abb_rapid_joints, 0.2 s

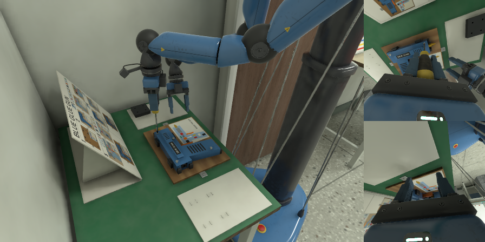R joints 28 -6 82 28 -87 -112, 366 -247 827, 9 49 -87, -98 18 0, 60. L joints -40 34 58 0 -92 -162, 501 -137 963, 0 0 -100, -38 -93 0, 30. Torso joints 832. Base. Camera 660 542 1432, -28 -73 -62, -93 37 -1
T_ROB_R: MoveAbsJ [27.9,-5.5,81.9,28.5,-86.8,-111.7], vmax, fine, tool0;
T_ROB_R: g_MoveTo 60.0;
T_ROB_L: MoveAbsJ [-40.0,33.6,57.9,-0.2,-91.5,-162.3], vmax, fine, tool0;
T_ROB_L: g_MoveTo 30.0;
Set_torso [832.0];
Set_base [0.0,0.0,0.0];

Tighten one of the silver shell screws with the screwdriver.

T_ROB_R: MoveAbsJ [27.9,-5.5,81.8,28.5,-86.8,-111.6], vmax, fine, tool0;
T_ROB_L: MoveAbsJ [-39.9,33.6,57.5,-0.3,-91.2,-162.9], vmax, fine, tool0;
T_ROB_L: g_MoveTo 0.0;
